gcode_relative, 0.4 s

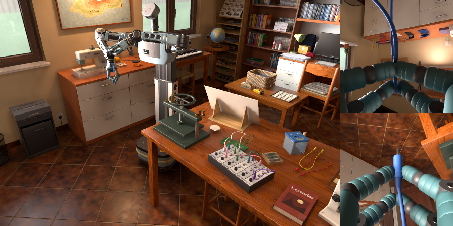R 484 -80 1053, 39 52 -76, -70 70 12, 5, tips 19 -8 131, 19 13 131, -19 5 130, -19 -5 130. L 551 -8 1287, 61 -61 -50, 71 71 0, 0, tips 19 4 109, 19 -7 109, -19 -6 129, -19 7 129. Base. Camera 1741 1287 1730, -73 -49 -47, -56 83 0

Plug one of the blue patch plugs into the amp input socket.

T1 G91 G1 X0.0 Y0.0 Z0.0 A0.0 B0.0 C0.0 S0.0
T1 M100 (index) 0.0 -1.1 -1.1
M100 (base) 5.7 -1.9 0.0
